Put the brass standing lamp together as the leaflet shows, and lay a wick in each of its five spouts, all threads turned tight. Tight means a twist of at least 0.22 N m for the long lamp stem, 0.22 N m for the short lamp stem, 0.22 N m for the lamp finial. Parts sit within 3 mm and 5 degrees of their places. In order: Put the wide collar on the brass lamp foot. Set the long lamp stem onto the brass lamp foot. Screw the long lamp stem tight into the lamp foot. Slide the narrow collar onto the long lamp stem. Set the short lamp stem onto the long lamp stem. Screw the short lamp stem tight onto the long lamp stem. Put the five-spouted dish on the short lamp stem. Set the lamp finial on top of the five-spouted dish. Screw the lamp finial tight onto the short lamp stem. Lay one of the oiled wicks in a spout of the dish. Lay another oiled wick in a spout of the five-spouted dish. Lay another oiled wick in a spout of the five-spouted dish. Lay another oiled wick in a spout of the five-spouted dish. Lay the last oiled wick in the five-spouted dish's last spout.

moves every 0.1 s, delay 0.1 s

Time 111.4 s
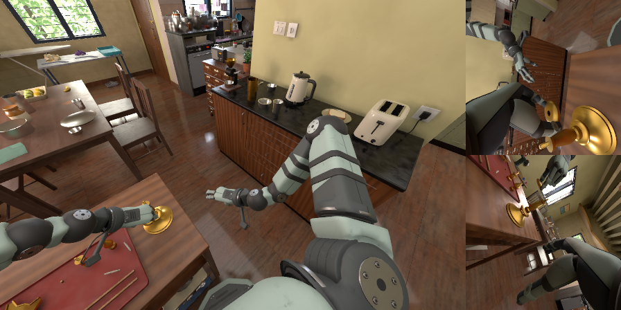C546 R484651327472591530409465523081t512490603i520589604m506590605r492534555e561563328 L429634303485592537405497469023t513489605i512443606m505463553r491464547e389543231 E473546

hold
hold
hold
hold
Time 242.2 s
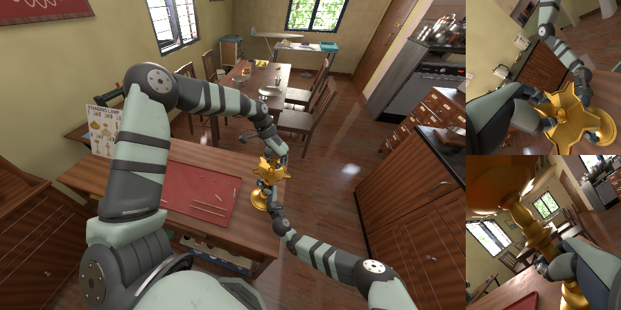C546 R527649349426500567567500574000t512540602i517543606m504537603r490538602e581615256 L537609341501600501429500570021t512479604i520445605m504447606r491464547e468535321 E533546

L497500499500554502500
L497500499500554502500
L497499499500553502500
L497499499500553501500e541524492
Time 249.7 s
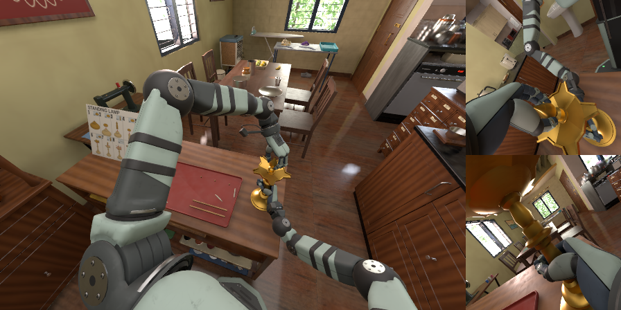C546 R527649349426500567567500574000t512540602i517543606m504537603r490538602e581615256 L537609341500600500444500583022t512480604i521445605m504446605r491464548e468536321 E533546

L498500499500553501500
L499499499500553501500
L499499499500553500500
L499499499500553500500t501489498i498508498m500507497
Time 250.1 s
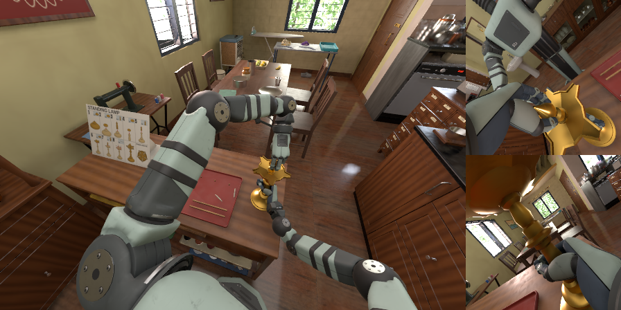C546 R527649349426500567567500574000t512540602i517543606m504537603r490538602e581615256 L537609341500600500519500598022t512480604i521445605m504446605r491464548e486545321 E533546

L499499499500553501500t500496499i499503499m500503499e533515485
L499499499500549501500t500500499i500499500m500499500e529505481
L499498499500532501500t500501500
L499499499500508500500m500499500
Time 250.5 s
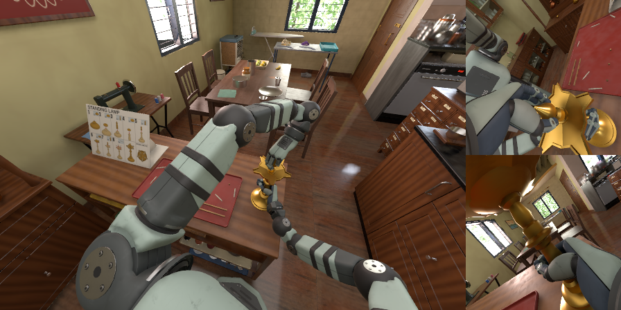C546 R527649349426500567567500574000t512540602i517543606m504537603r490538602e581615256 L537609341500600500581500559025t512481604i521443606m504444606r491464548e500549314 E533546

L499500499501480500500t500501500i500499500m500499500
L499500499501458500500t500503500i500498500m500497500
L498500499500448500500t500506500i500492499m500491499r500501502
L498500499500447499500t500507500i500491499m501490499r500501504
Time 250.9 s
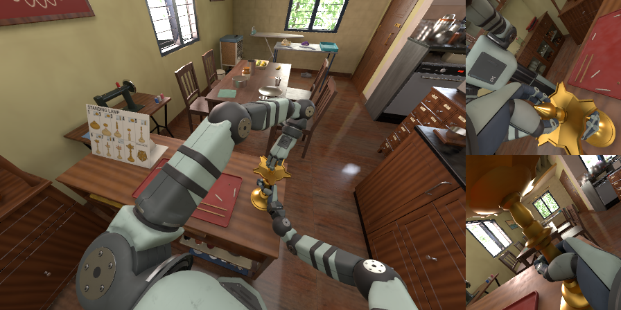C546 R527649349426500567567500574000t512540602i517543606m504537603r490538602e581615256 L537609341500600500545500590032t512484604i521440605m504440605r491465548e494548318 E533546

L499500499500446500500t500504501i499493500m501493500r500502505
L499499498500447500500r500501505
L499499498501447500500
L499499498501447499500r500500502
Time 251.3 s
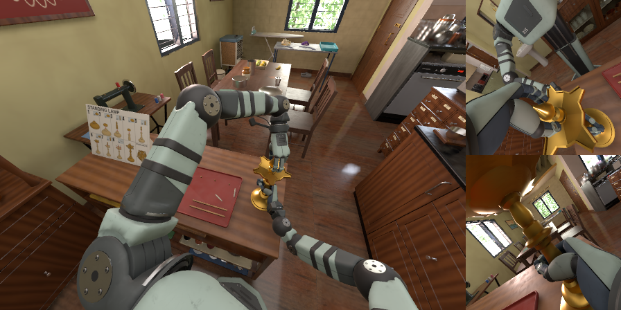C546 R527649349426500567567500574000t512540602i517543606m504537603r490538602e581615256 L537609341499600500477500597043t512489605i520433605m505433605r491466553e481542321 E533546

L500500498500447499500
L500500499500448500500r500500501
L500500499501447500500
L501499499501447500500
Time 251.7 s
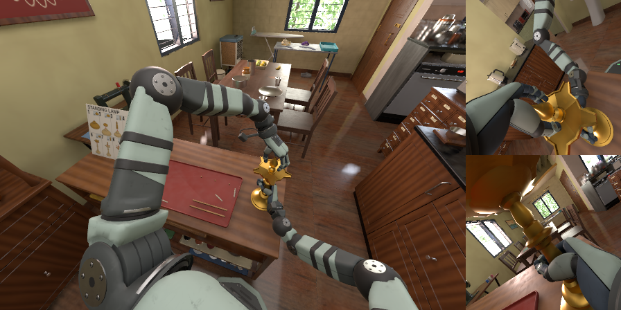C546 R527649349426500567567500574000t512540602i517543606m504537603r490538602e582615256 L537609341499600499411499545043t512488605i520433605m505433605r491466555e459533320 E533546

L501499499501447500500e478489492
L501499499501447500500
L501499499501447500500
L501499499502447500500
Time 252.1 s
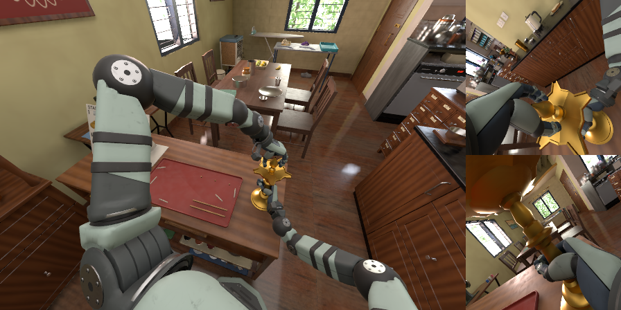C546 R527649349426500567567500574000t512540602i517543606m504537603r490538602e582615256 L537609341499600499405499469043t512488605i520433605m505433605r491466555e454527315 E533546

L501498499502447500500
L501498499501447499500
L501498499501447499500
L501499499501446500500
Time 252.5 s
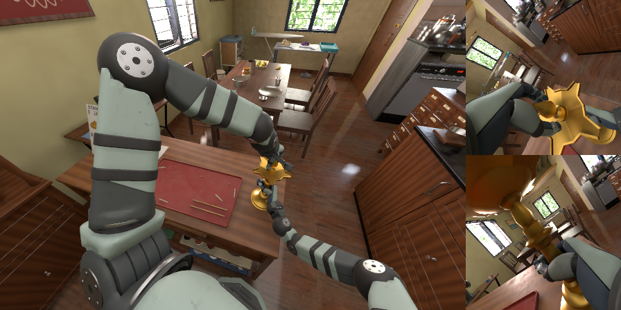C546 R527649349426500567567500574000t512540602i517543606m504537603r490538602e581615256 L537609341500600499445499416043t512488605i520433605m505433605r491466555e465521308 E533546

L501499499501446500500
L501499498501446500500
L500499498501446500500
L500499498500449500500
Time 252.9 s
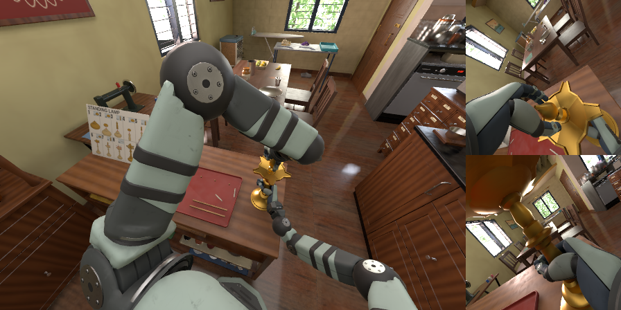C546 R527649349426500567567500574000t512540602i517543606m504537603r490538602e581615256 L537609341500600500530500405043t512488605i520433605m505433605r491466555e493524297 E533546

L501499498500468500500
hold
hold
L498500499500500500500
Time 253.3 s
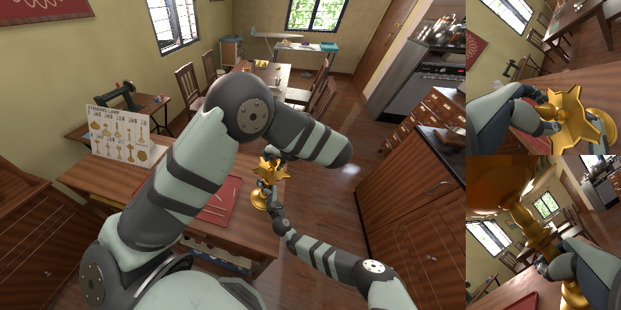C546 R527649349426500567567500574000t512540602i517543606m504537603r490538602e581615256 L537609341500600500555500417043t512488605i520433605m505433605r491466555e501528295 E533546

L499500499
Lt501498500i500502500m500502500
Lt501495500i500505500m500505500
Lm500505500
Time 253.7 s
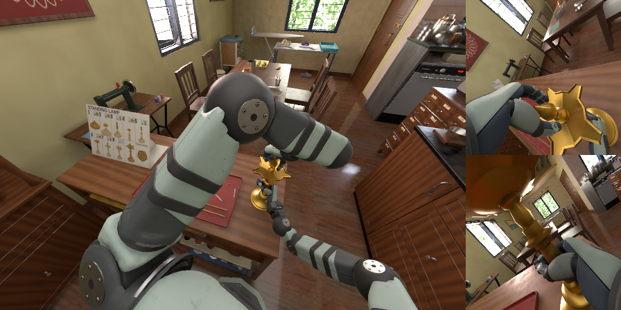C546 R527649349426500567567500574000t512540602i517543606m504537603r490538602e581615256 L537609341500600500556500417039t513487605i520435605m505435605r491466555e501528295 E533546

Lt500495500i500505500m500505500
Lt500495500i500505500m500505500
Lt500495500i500505500m500505500
Lt500494500i500505500m500505500
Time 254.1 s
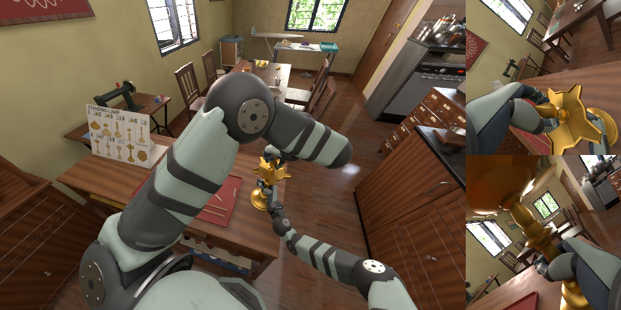C546 R527649349426500567567500574000t512540602i517543606m504537603r490538602e581615256 L537609341500600500556500417028t513482605i520441605m505441605r491466555e501528295 E533546

Lt500500499i500505500m500505500
Lt500500499i500501500m500506500
Lt500493498i500502499m500502499
Lt501485497i499504498m500503498r500500499
Lt501483496i499506498m500504497r500500497
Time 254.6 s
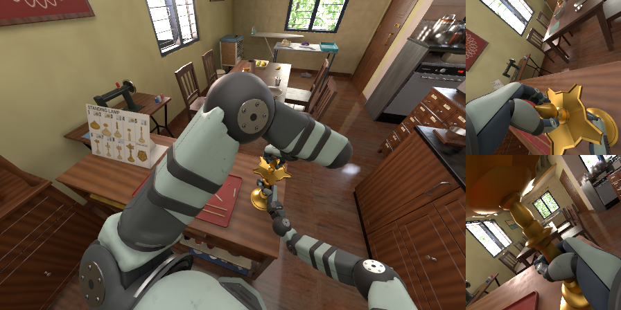C546 R527649349426500567567500574000t512540602i517543606m504537603r490538602e581615256 L537609341500600500556500417025t513482605i520444605m505445606r491466555e501528295 E533546

L499499499500503500500t501485497
L498499500500522500500
L498499500500541500500r500500498
L498499500500551500500t501485496m500505498r500500498
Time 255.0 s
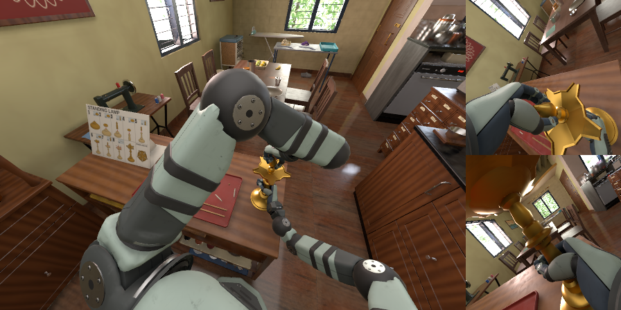C546 R526649349426500567567500574000t512540602i517543606m504537603r490538602e580615256 L537610341500600500537500407023t513479605i520444605m505445605r491466552e493523297 E533546

L498500500499553500500t501484496i499508499m500506498r500500498
L499500500499554500500t500482495i499509498m500507498r500499498
L499501499499554500500t500482495r500499498
L499501499499554500500r500499498
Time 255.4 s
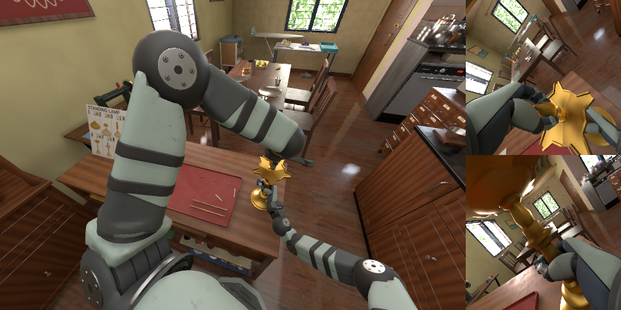C546 R527649349426500567567500574000t512540602i517543606m504537603r490538602e581615256 L537609341499600500462499408022t514478605i520443606m505445605r491466550e472519304 E533546

L499501498499554500500r500499498
L499501498499554500500
L499501498499554500500
L499501498499555500500i499510497m499509497r500499499
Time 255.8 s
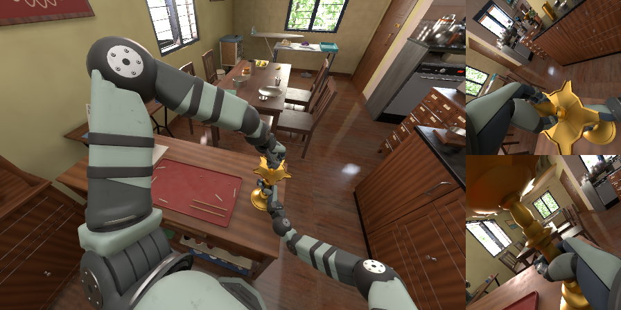C546 R527649349426500567567500574000t512540602i517543606m504537603r490538602e581615256 L537609341499600500412499452021t513478604i520443606m505444605r491465548e458523311 E533546

L499501498499555500500
L499501498499554500500
L499501498499555500500
L499500498499555500500
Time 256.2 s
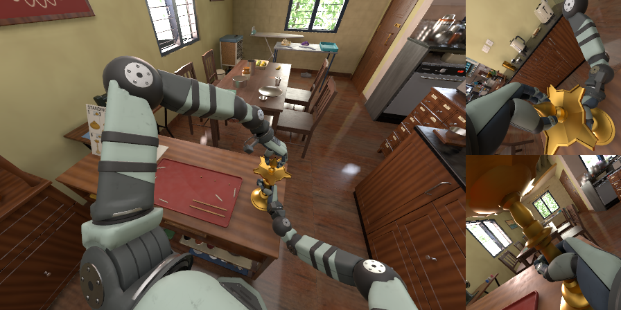C546 R527649349426500567567500574000t512540602i517543606m504537603r490538602e581615256 L537609341500600500407500537021t513477604i520443605m504444605r491464547e460532319 E533546

L499500498500554500500
L499500498500553500500
L499500498500553501500
L499500498500554501500
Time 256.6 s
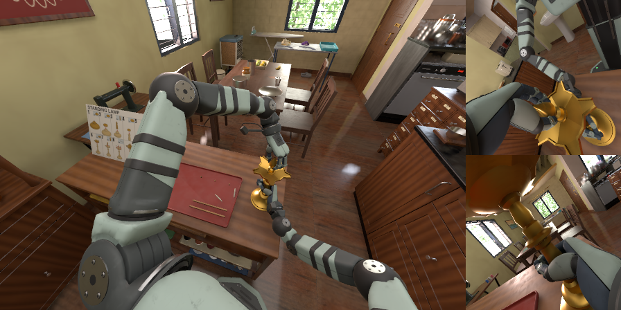C546 R527649349426500567567500574000t512540602i517543606m504537603r490538602e581615256 L537609341501600500461500592021t512477604i520443605m504444605r491464547e477540321 E533546

L499499498500553501500
L499499498500553501500e541523491
L499499498500553501500t501488497i499508498m501507498
L499499498499553501500t500496499i500503499m500502499
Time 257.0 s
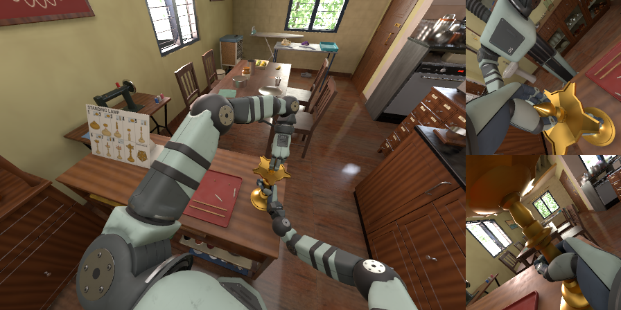C546 R527649349426500567567500574000t512540602i517543606m504537603r490538602e581615256 L537609341500600501537499593021t512478604i520443605m504444605r491464547e494549318 E533546

L498498498500549500500t500500499i500499500m500499500
L498498498500531500500t500501500
L498499498500508500500i500499500m500499500
L499500499500480500500i500499500m500499500
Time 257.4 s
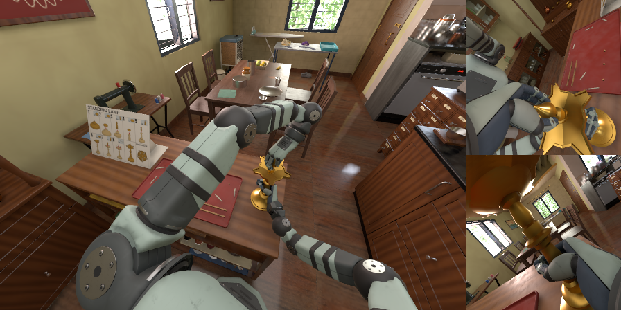C546 R527649349426500567567500574000t512540602i517543606m504537603r490538602e581615256 L537609341500600500581500559025t512480604i520442605m504443606r491464547e500550314 E533546

L499500499500458500500t500501500i500497500m500497500
L498500499500448500500t500506500i500494500m500494500r500501502
L498500499501446500500t500509500i500492500m500492500r500502505
L499500498501447500500t500507500m501494500r500502505
